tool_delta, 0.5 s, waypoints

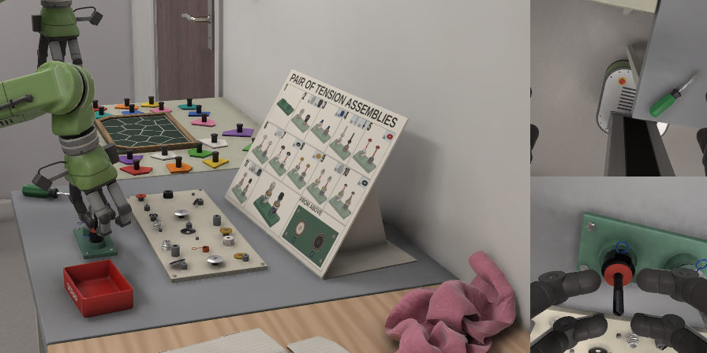R -254 550 1331, 20 97 14, -57 0 82, 23, tips 18 -19 131, 18 20 131, -18 16 131, -18 -16 131. L -401 386 1689, -1 100 0, 48 0 -88, 126, tips 18 74 147, 18 -74 147, -18 -74 147, -18 74 147. Base. Camera 587, 1 32 95, 100 -2 0

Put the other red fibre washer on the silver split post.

R498500493500500500497t500501500i500498500m500502500r500498500 L500500500 B500500500
